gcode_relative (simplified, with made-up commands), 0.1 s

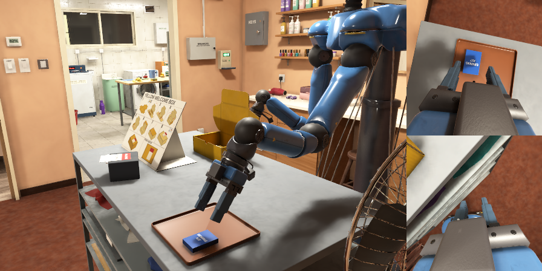R 444 -219 860, 41 0 -91, 1 -100 0, 34. L 612 694 923, 47 33 -82, 57 -82 0, 61. Base. Camera 589 1420 1316, 4 -96 -26, -100 -4 -3

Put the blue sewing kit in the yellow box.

T2 G91 G1 X2.9 Y3.1 Z-11.5
